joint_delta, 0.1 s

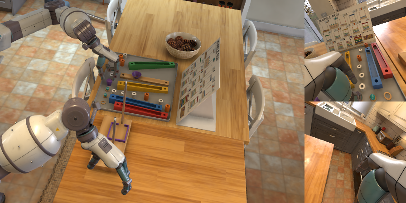R joints 142 66 -73 87 67 -98 43, 777 -553 288, 0 0 -100, 87 -50 0, 119, tips 21 -14 152, 30 130 154, 6 130 155. L joints 119 60 -66 125 66 -85 75, 699 198 99, 4 -21 -98, -99 -17 0, 13, tips 22 -35 154, 23 -81 155, 9 -55 93. Torso joints 289. Base. Camera 816 -1385 1345, 6 75 -65, 99 3 12

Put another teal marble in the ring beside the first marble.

R500499500499500500499500t500500500 L484534493500492519471501t499500500i500500500m500500500 B500500500
